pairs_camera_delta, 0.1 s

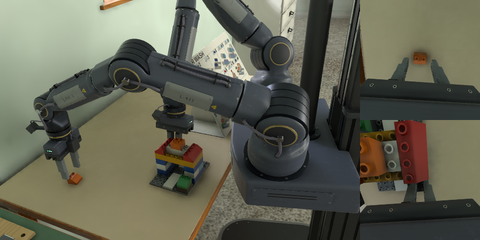R -17 95 1048, -1 93 36, -88 -18 44, 13. L -333 150 990, 7 87 49, 30 -49 82, 48. Base. Camera 639, -7 -87 -49

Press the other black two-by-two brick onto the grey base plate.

R: position x=+2 y=+6 z=+4 rotation rx=+0.1 ry=+0.1 rz=-0.1 | L: position x=+0 y=+0 z=+0 | base forward=+0 left=+0 turn_left=+0.0
